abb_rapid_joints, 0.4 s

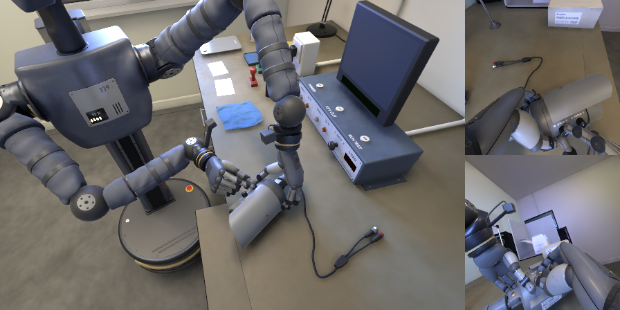R joints 55 -13 -92 83 -40 -89 142, 523 244 80, 76 59 -28, 63 -57 52, 1, tips 16 35 124, 16 58 125, 7 45 62, -10 43 56, -22 42 51. L joints -41 144 9 97 156 -27 23, 556 282 50, -24 -47 -85, -91 -20 37, 77, tips 15 -4 125, 20 -96 125, 4 -96 125, -13 -90 122, -27 -92 108. Torso joints 650. Camera 831 40 607, -59 31 -74, 52 85 -6
T_ROB_R: MoveAbsJ [54.9,-13.1,-91.6,83.5,-40.0,-88.7,141.9], vmax, fine, tool0;
T_ROB_R: g_MoveTo 1.1;
T_ROB_R: Set_thumb [15.8,35.4,124.0];
T_ROB_R: Set_index [16.4,58.0,125.3];
T_ROB_R: Set_middle [6.7,44.8,62.2];
T_ROB_R: Set_ring [-10.0,43.5,55.6];
T_ROB_R: Set_little [-22.1,42.1,50.8];
T_ROB_L: MoveAbsJ [-41.1,144.2,9.1,96.7,155.6,-26.9,22.8], vmax, fine, tool0;
T_ROB_L: g_MoveTo 77.2;
T_ROB_L: Set_thumb [15.0,-3.9,124.8];
T_ROB_L: Set_index [20.2,-96.0,124.9];
T_ROB_L: Set_middle [3.6,-96.2,125.2];
T_ROB_L: Set_ring [-12.6,-89.8,121.6];
T_ROB_L: Set_little [-27.2,-91.9,108.2];
Set_torso [650.3];

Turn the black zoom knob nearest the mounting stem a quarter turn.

T_ROB_R: MoveAbsJ [54.5,-13.7,-91.3,82.8,-40.3,-89.2,142.5], vmax, fine, tool0;
T_ROB_R: g_MoveTo 0.1;
T_ROB_R: Set_thumb [19.8,50.4,119.0];
T_ROB_R: Set_index [18.4,45.0,120.3];
T_ROB_R: Set_middle [6.7,44.9,62.2];
T_ROB_R: Set_ring [-10.2,43.7,55.5];
T_ROB_R: Set_little [-21.7,42.1,50.7];
T_ROB_L: MoveAbsJ [-40.9,144.1,9.1,96.9,155.5,-26.9,22.7], vmax, fine, tool0;
T_ROB_L: g_MoveTo 62.2;
T_ROB_L: Set_thumb [16.9,-39.0,120.7];
T_ROB_L: Set_index [20.2,-71.0,125.9];
T_ROB_L: Set_middle [4.1,-82.6,124.2];
T_ROB_L: Set_ring [-12.6,-89.6,121.6];
T_ROB_L: Set_little [-27.2,-91.9,108.7];
